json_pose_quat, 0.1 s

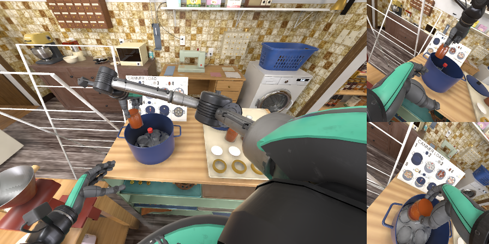R 588 -79 247, 4 4 -100, 76 -65 0, 50, tips 16 14 124, 24 79 125, 6 80 125, -10 43 56, -22 42 51. L 356 57 174, 13 -87 -47, -99 -14 -1, 90, tips 15 6 124, 21 -99 126, 4 -100 125, -12 -100 122, -28 -100 105. Base. Head -32 42. Camera 77 -43 600, 62 -39 -68, -52 -85 1
{"right": {"position": [0.588, -0.079, 0.247], "rotation": [0.011, -0.909, -0.416, -0.026], "gripper": 0.050, "thumb": [0.016, 0.014, 0.124], "index": [0.024, 0.079, 0.125], "middle": [0.006, 0.080, 0.125], "ring": [-0.010, 0.043, 0.056], "little": [-0.022, 0.042, 0.051]}, "left": {"position": [0.356, 0.057, 0.174], "rotation": [0.334, 0.645, -0.565, 0.390], "gripper": 0.090, "thumb": [0.015, 0.006, 0.124], "index": [0.021, -0.099, 0.126], "middle": [0.004, -0.100, 0.125], "ring": [-0.012, -0.100, 0.122], "little": [-0.028, -0.100, 0.105]}, "base": [0.000, 0.000, 0.000], "head": [-0.550, 0.739]}

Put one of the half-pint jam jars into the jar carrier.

{"right": {"position": [0.587, -0.080, 0.199], "rotation": [0.019, -0.907, -0.420, -0.024], "gripper": 0.035, "thumb": [0.019, 0.044, 0.117], "index": [0.022, 0.063, 0.123], "middle": [0.006, 0.066, 0.122], "little": [-0.021, 0.041, 0.052]}, "left": {"little": [-0.028, -0.099, 0.104]}}
